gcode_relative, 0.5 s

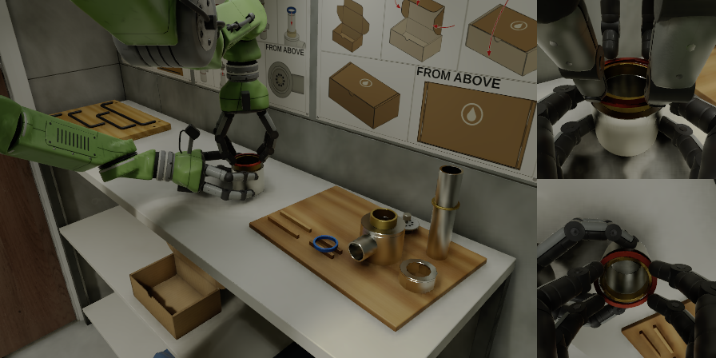R 586 -44 82, -2 -1 -100, 59 -80 0, 41, tips 19 -28 146, 18 29 146, -18 29 146, -18 -31 146. L 584 -41 32, 62 -75 -25, -77 -64 -1, 56, tips 19 37 146, 18 -36 146, -18 -36 146, -18 38 146. Base. Camera -93 -475 426, 78 44 -45, 48 -88 -3

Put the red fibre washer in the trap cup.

T1 G91 G1 X1.5 Y0.5 Z2.2 A0.5 B-0.9 C0.1 S25.8
T2 G91 G1 X-0.4 Y0.4 Z-0.4 A0.4 B0.3 C0.0 S41.6
